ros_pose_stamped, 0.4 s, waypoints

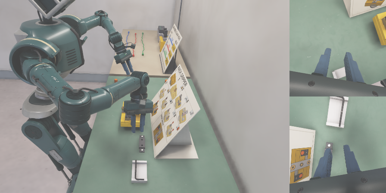R 435 -284 129, 0 -31 -95, -92 -37 12, 25. L 377 203 160, 41 -22 -89, -50 -87 -2, 29. Base. Camera 435 -957 705, 3 85 -53, 100 -1 5
right_pose: {position: {x: 0.4355, y: -0.2845, z: 0.1289}, orientation: {x: 0.822, y: -0.548, z: 0.084, w: 0.129}}
right_gripper: {position: 0.0254}
left_pose: {position: {x: 0.3765, y: 0.2028, z: 0.1595}, orientation: {x: 0.938, y: -0.253, z: 0.231, w: 0.054}}
left_gripper: {position: 0.0291}
base: {forward: 0.0000, left: 0.0000, turn_left: 0.000}

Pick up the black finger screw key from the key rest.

right_pose: {position: {x: 0.4367, y: -0.3666, z: 0.0504}, orientation: {x: 0.698, y: -0.683, z: 0.151, w: 0.152}}
